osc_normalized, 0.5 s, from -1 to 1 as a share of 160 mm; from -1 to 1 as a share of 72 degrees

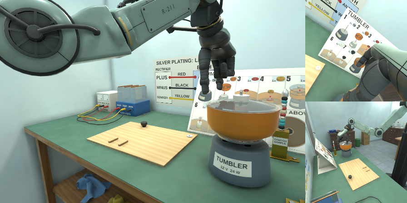R 791 -45 220, 0 -1 -100, 99 16 0, 56, tips 20 4 149, 20 106 150, 8 53 90, -14 49 80. Camera 334 -336 272, 59 79 -18, 79 -61 -4

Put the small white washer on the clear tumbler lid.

[0.190, 0.527, -0.702, 0.006, 0.005, 0.064, 0.50, 0.007, 0.084, -0.114, 0.015, -0.106, -0.122, 0.000, 0.000, 0.000, 0.000, 0.000, 0.000]
